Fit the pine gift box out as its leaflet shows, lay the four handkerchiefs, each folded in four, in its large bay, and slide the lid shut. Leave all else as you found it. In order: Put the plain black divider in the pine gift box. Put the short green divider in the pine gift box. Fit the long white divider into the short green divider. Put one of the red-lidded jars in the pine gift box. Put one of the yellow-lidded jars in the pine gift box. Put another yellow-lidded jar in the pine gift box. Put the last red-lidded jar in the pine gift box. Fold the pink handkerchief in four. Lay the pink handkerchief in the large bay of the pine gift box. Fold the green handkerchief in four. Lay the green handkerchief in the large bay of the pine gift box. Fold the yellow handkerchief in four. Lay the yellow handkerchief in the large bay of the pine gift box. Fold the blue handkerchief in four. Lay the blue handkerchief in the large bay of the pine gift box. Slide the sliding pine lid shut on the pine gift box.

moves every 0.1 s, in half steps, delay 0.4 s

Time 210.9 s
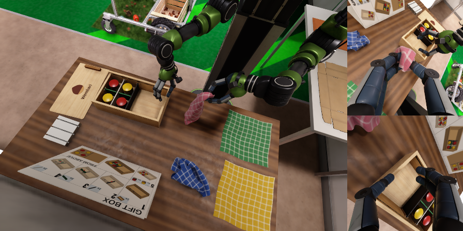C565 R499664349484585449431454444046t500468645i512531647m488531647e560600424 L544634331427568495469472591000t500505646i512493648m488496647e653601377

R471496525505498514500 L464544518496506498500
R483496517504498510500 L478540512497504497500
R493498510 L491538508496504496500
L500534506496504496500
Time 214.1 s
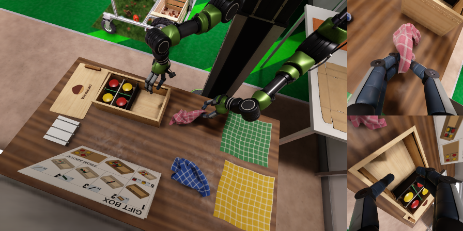C565 R488663358472585455441448438046t500468645i512531647m488531647e562600424 L551680335438578498485491599000t500505646i512494648m488496647e647601371

L533524499499504496500
L533522497497504494500
L531522498
L531520498496502496500
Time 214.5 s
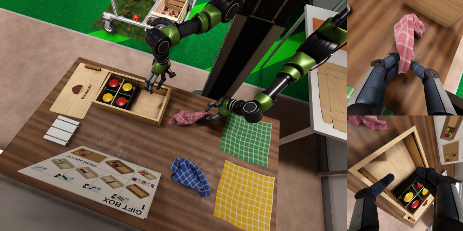C565 R488663358472585455441448438046t500468645i512531647m488531647e562600424 L557685334440580497487494599000t500505646i512494648m488496647e648601371

L531518498497502497500
L530518496499504496500
L530518496499504496500
L530518496499504496500
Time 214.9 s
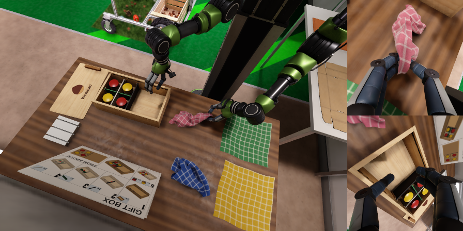C565 R488663358472585455441448438046t500468645i512531647m488531647e562600424 L562689334442581498489495599000t500505646i512494648m488496647e648601372

L530518496496502496500
L528516498496502496500
L524514499497502497500
L520510500
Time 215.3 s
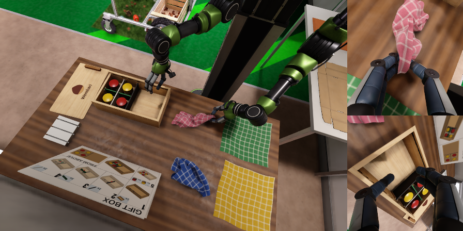C565 R488663358472585455441448438046t500468645i512531647m488531647e562600424 L567692333443582498491496600000t500505646i512494648m488496647e649601372

L514508500500502497500
hold
hold
hold
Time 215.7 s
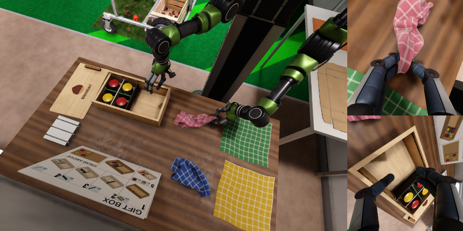C565 R488663358472585455441448438046t500468645i512531647m488531647e562600424 L571695332445583497493498600000t500505646i512494648m488496647e649601372

hold
hold
hold
hold
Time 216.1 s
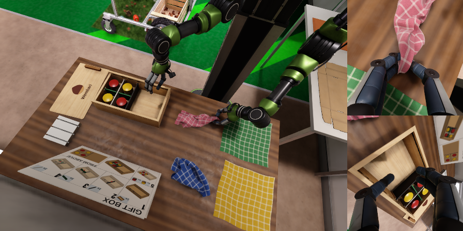C565 R488663358472585455441448438046t500468645i512531647m488531647e562600424 L573696332446584498493498600000t500505646i512494648m488496647e649601372

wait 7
R504498502t500502500i500499500m500498500 Lt500490495i500508496m500507496
R506498500t500505499i500496499m500495499 Lt500505499i500495499m500493499
R511498497500498500500t500502500i500498500m500498500 L503500500t500522500i500480499m500478500
R516500496503498500500t500505499i500495499m500495499 L504500502t500524500i500475499m500473500
R521500496503496500500t500500501i500499500m500501500 L504502502t500524500i500478500m500477500
R524500494504496499500m500501500 L504502502t500513500i500488500m500488500
R527500494504496499500 L504502502t500506500
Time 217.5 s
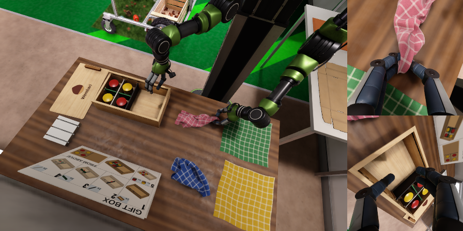C565 R489663358472585455441448438043t500470645i512530647m488529647e562600424 L573696332446584498493498600000t500505645i512493647m488495646e649601372

R527500494504496499500t500499500 L504502502i500499500m500499500
R527500494504494499500 L504502502
R527500494
R527500494504494499500 L504500502
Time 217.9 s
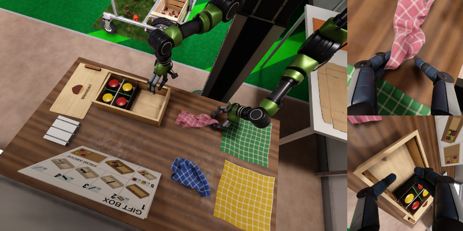C565 R492663357473585456442449436038t500472646i512527646m488527646e563600425 L573696332446584498493498600045t500531646i512469647m488469647e649601372

R530500494504494499500 L504500502500500503500
R531502492504494499500 L504500502
R533504491506494497500
R534506490506494497500 L503500500500500500500
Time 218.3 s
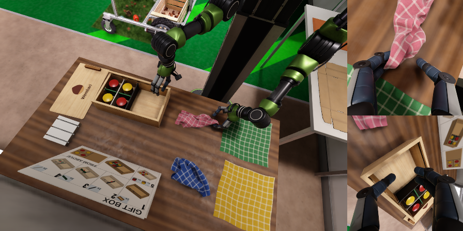C565 R496663355475587457444451433040t500471646i512527646m488528646e562600427 L574697332446584498493498600048t500533646i512468647m488468647e649601372

R534506490506494497500
R536506491506494497500
R534506492506492497500 L501498501
R534506492506494497500 L503496503
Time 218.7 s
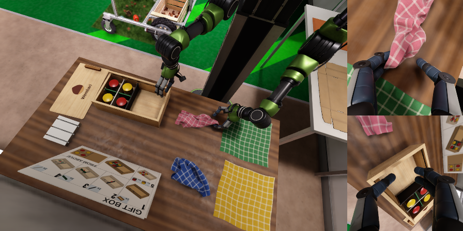C565 R501664354477588459446453430040t500471646i512527646m488528646e562600428 L574697332445583498493498600048t500533646i512468647m488468647e649601372

R533504491506494497500
R534506490506494497500 L504496502
R534508490506492497500 L504494502499500499500
R536510491509492497500 L507488502497502494500
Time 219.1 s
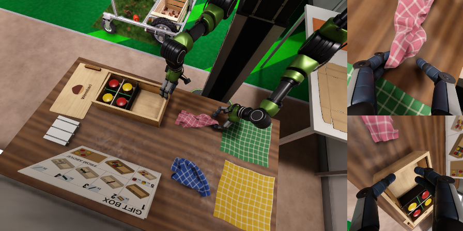C565 R506665352479590462447457427040t500471646i512527646m488528646e561600429 L574697332445584498493498600048t500533646i512468647m488468647e649601371

R536512491509490497500 L511480503495506489500
R536516491509490497500 L514472503492508486500
R536518491509490497500 L516468502489508483500
R536520491510490496500 L518466502491510481500
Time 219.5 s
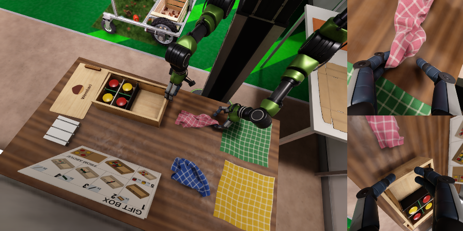C565 R512666350482592464450460423040t500471646i512527646m488528646e559600429 L575696332445584498493498600048t500533646i512468647m488468647e650601372

R536518491510488496500 L518466502491510481500t500496500i500504500m500504500
R534520492511488497500 L516466502491510481500t500496499i500502499m500503499
R531522492511490497500 L514466503491510481500t500497500i500503500m500503500
R527522494510490496500 L510470504489512480500t500497499i500503500m500502500
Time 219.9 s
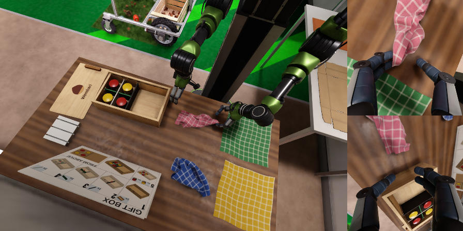C565 R518669349485594468453465419040t500471646i512527646m488528646e557600428 L577693332451587496497503600048t500533646i512468647m488468647e652601375

R521522496510492496500 L507474502489514477500t500493498i500505499m500505499
R517520498509492497500 L504476502491514476500t500500501i500501500m500501500
R516520499509492497500 L501478501491514476500t500502500
R516522499509492497500 L500478503491514476500t500503501
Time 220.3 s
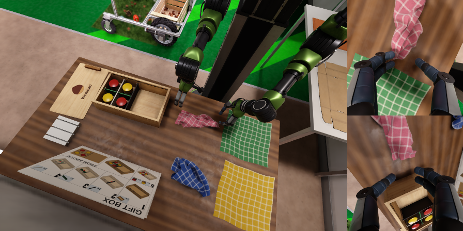C565 R523673347488596473458471414040t500471646i512527646m488528646e554601426 L579687332461592494503508600042t500530645i512471646m488471646e654601377

R516522499509494497500 L499480501491516476500
R513520499507494499500 L499480501491514479500
R511518497506494497500 L500482500492512480500
R508514500 L501486501495510486500
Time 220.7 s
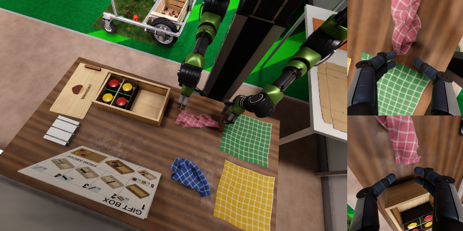C565 R526677346491597478462476411040t500471646i512527646m488528646e553601422 L581683332473596491513513598037t500528645i512473646m488473646e653601377

R506510500504496499500 L501490501496506490500
L500494503497504494500
hold
R501500501500500500500
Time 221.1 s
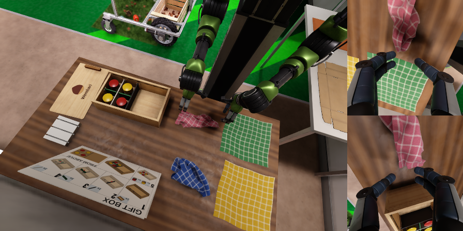C565 R528680346493598482465481408040t500471646i512527646m488528646e552601420 L581680332484598488522516596039t500529645i512473646m488473646e651601375

hold
hold
R501498501500504500500t500501500 L503498500500500503500t500503500i500497500m500497500
R501496499499510499500t500505499i500497500m500497500 L504496499501498504500
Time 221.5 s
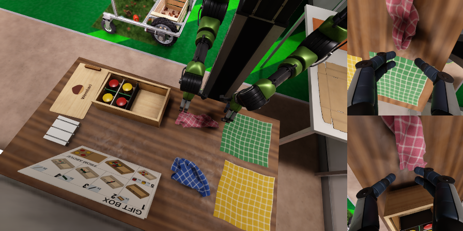C565 R529682346494599484467483407040t500471646i512527646m488528646e551601418 L581679332488598486526516595039t500529645i512473646m488473646e649601374

R502494496500520497500t500504500 L510492496500494508500
R499494493499528496500t500503499i500499500m500498500 L513486493500492514500
R497492491500538494500t500506498i500495499m500495499 L516482490498490518500
R499492490500544494500t500501500i500499500m500499500 L517478489498490521500
R499490487500546492500t500504499i500497499m500496499 L519478488499488523500
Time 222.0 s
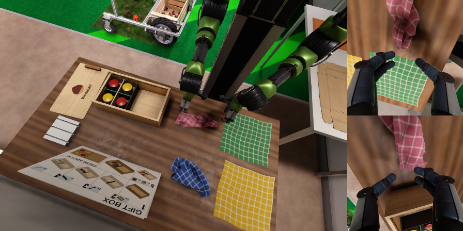C565 R529681345494598484463483409036t500473645i512526646m488527646e551601418 L581679332487598487525516595043t500531645i512470646m488470646e650601374

R497490489500548492500t500497502i500501501m500500501 L520478489499488523500
R496490487500548492500t500498501 L519478488498486524500
R496492487500550492500 L519478488498486524500
R496492487500550492500 L520478489498486524500
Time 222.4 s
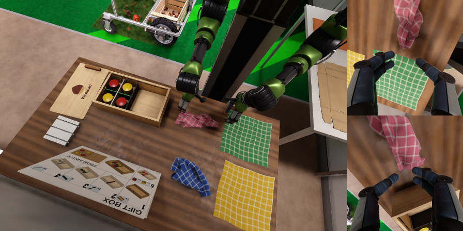C565 R529680344494599485444484419029t500477644i512523646m488524646e551601417 L583676330478596485518519596045t500532645i512470646m488470646e654601378

R497492489500550492500 L520478489498488524500
R497494489499550493500 L520478489497488523500
R497494489499548493500 L519478488498488524500
R497496489499548493500 L519478488499486523500
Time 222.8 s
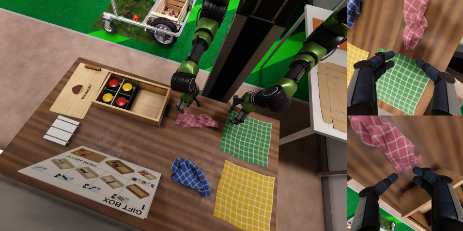C565 R528679341495599487423488437031t500475645i512524647m488524647e550601415 L586672328466593483508521597045t500532645i512470646m488470646e659601383

R497498489500548492500 L519478485499488523500
R499500490502550493500 L517478486499488523500
R496502490500550494500 L517480486498490521500
R496504490502550496500 L516484488500492520500
